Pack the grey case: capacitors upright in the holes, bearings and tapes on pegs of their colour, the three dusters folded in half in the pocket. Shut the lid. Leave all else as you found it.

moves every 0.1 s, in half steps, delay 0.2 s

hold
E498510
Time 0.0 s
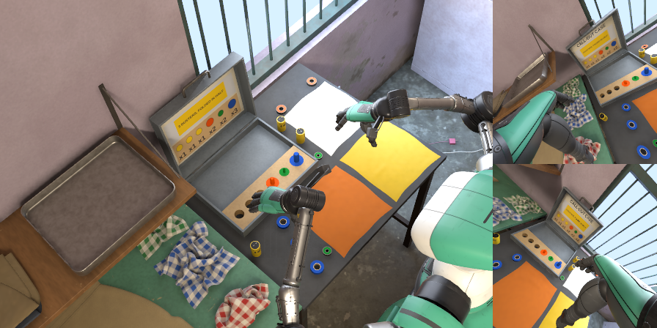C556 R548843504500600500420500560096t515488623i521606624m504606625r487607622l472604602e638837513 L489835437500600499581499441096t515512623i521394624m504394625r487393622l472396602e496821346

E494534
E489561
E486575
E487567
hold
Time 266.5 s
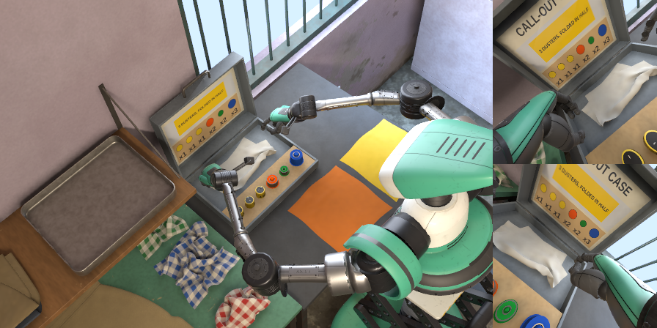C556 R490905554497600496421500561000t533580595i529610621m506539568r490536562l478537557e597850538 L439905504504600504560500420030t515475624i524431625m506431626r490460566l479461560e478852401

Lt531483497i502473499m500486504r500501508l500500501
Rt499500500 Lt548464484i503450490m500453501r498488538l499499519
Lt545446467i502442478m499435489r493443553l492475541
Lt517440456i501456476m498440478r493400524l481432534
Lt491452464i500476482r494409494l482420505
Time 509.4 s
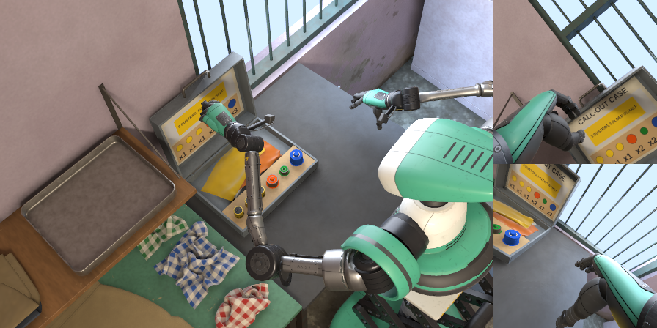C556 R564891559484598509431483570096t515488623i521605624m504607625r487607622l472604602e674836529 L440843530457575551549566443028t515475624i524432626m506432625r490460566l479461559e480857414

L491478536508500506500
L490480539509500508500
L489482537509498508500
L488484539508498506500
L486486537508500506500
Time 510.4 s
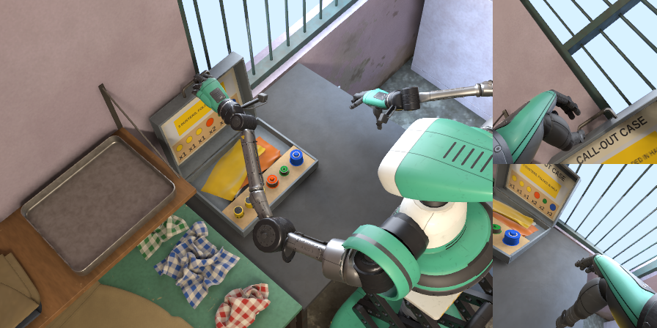C556 R564892559484598509431483570096t515488623i521605624m504607625r487607622l472604602e674836529 L433834550449562559541578453028t515475624i524432626m506432625r490460566l479461559e487852433

hold
hold
hold
L495504504t500497500i500502500m500502500
L489508509t501495499i500503499m500503499
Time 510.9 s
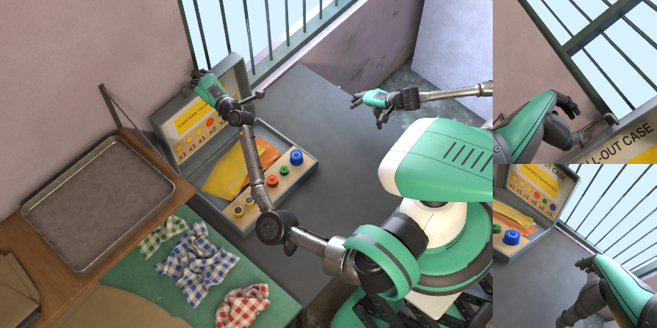C556 R564891559484598509431483570096t515488623i521605624m504607625r487607622l472604602e674836529 L432834553448560560539580454028t515475624i524432626m506432625r490460566l479461559e488852435

L486510514t500498500i500502500m500502500
L484512515499498498500
L484512515
L484512515
L486512514500498500500
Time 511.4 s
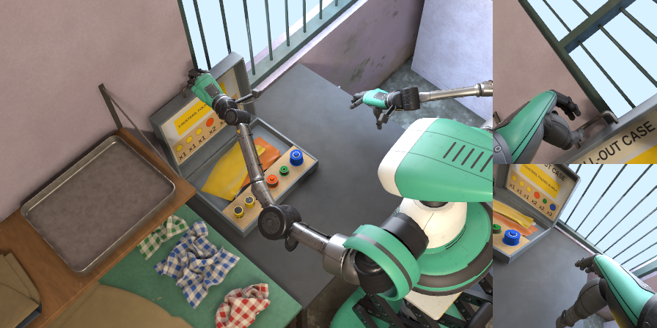C556 R564892559484598509431483570096t515488623i521605624m504607625r487607622l472604602e674836529 L428837556448561560540579454023t515472624i524434626m506434625r490460566l479461559e490849439

L488510510
L494504505
hold
hold
hold
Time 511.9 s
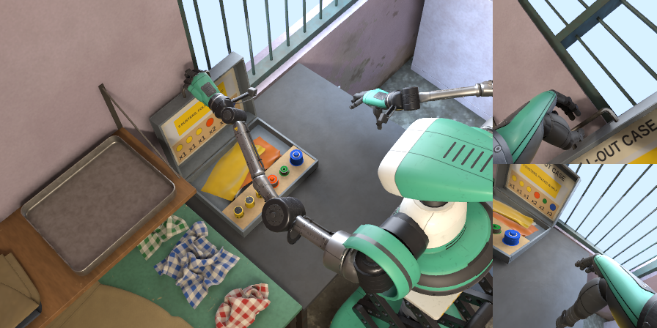C556 R564892559484598509431483570096t515488623i521605624m504607625r487607622l472604602e674836529 L426839559447561559540579454024t515473624i524434626m506434625r490460566l479461559e493847443

hold
L500502500
L498502501
L497504503
L497504505
L495504507
L494504505
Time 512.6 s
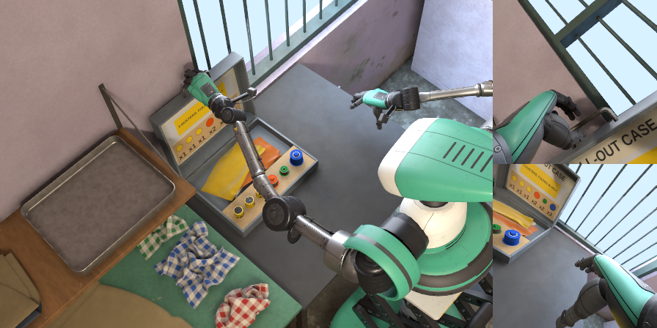C556 R564892559484598509431483570096t515488623i521605624m504607625r487607622l472604602e674836529 L425840560447561559541579454024t515473624i524434626m506434625r490460566l479461559e493847444

L494506505
L495506507
L495506507
L495506507
L495504507
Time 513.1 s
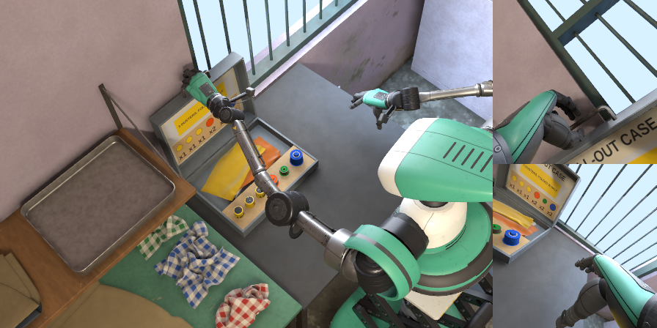C556 R564892559484598509431483570096t515488623i521605624m504607625r487607622l472604602e674836529 L424842561447561559540579454024t515473624i524434626m506434625r490460566l479461559e496845447

L495504504
L497504503
hold
L498500501
hold
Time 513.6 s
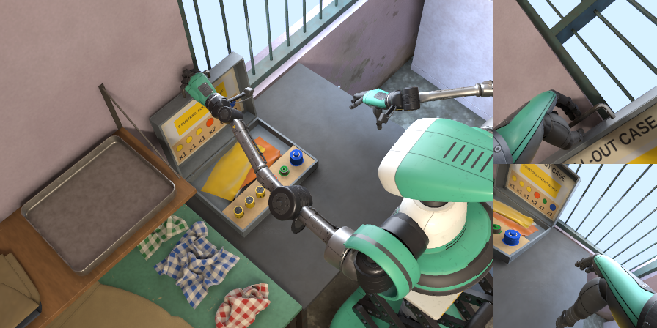C556 R564892559484598509431483570096t515488623i521605624m504607625r487607622l472604602e674836529 L423843563447561559540579454024t515473624i524434626m506434625r490460566l479461559e498843449

hold
L502500499t500498500i500503500m500503500
L503502497t500495500i500506500m500505500
Li500506500m500505500
Lt500495500i500506500m500505500
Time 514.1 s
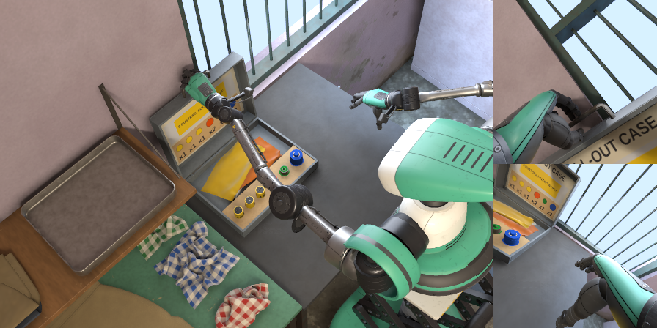C556 R564892559484598509431483570096t515488623i521605624m504607625r487607622l472604602e674836529 L423843563447561559540579454019t515471624i524437626m506437626r490460566l479461559e498843449

Lt500496500i500506500m500505500
Lt500496500i500506500m500505500
Lt500496500i500505500m500506500
Lt500495500i500501499m500506500
Lt500495500
